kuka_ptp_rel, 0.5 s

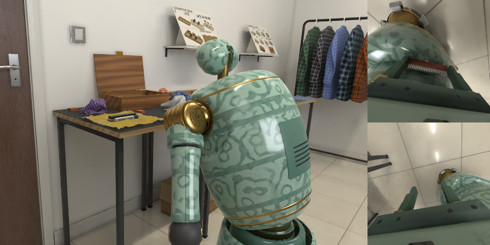R joints 10 83 -59 141 33 -68 7, 233 -320 466, 0 1 -100, -100 -1 0, 60. L joints 4 22 -44 94 45 -75 -81, 178 104 279, -30 -26 -92, 66 -75 0, 99. Torso joints 39. Base. Camera -356 868 1094, 64 -73 -22, -75 -67 4

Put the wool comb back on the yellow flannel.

L: PTP_REL {A1 -0.65, A2 1.51, A3 0.53, A4 4.15, A5 1.44, A6 -3.16, A7 2.08}
L: GRIP(94.3)
